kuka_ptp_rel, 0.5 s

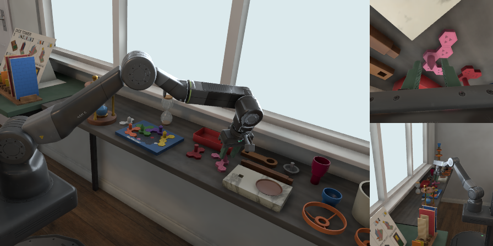R joints 45 64 32 20 88 -101, 568 -487 45, 19 28 -94, -82 57 0, 36. Torso joints 306. Base. Camera -320 -842 604, 77 48 -43, 57 -82 9

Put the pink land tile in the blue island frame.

PTP_REL {A1 -0.72, A2 0.45, A3 1.70, A4 0.09, A5 -2.27, A6 -0.06}
